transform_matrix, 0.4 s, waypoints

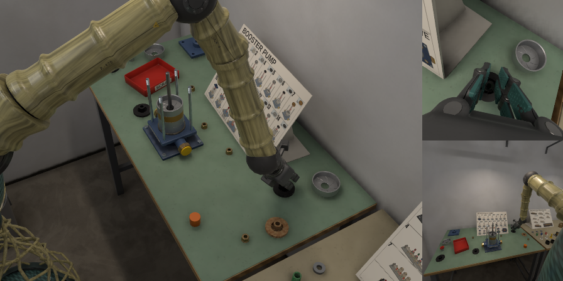R 656 -693 42, 55 -15 -82, -27 -96 0, 20. Base. Camera -225 -954 1112, 60 36 -71, 52 -86 0
matrix: 0.791 -0.269 0.549 0.656 -0.221 -0.963 -0.154 -0.693 0.570 0.000 -0.822 0.042; gripper: 0.020
base: 0.000 0.000 0.000

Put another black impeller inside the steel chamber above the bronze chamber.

matrix: 0.794 -0.257 0.551 0.656 -0.212 -0.966 -0.146 -0.690 0.569 -0.001 -0.822 0.059; gripper: 0.012
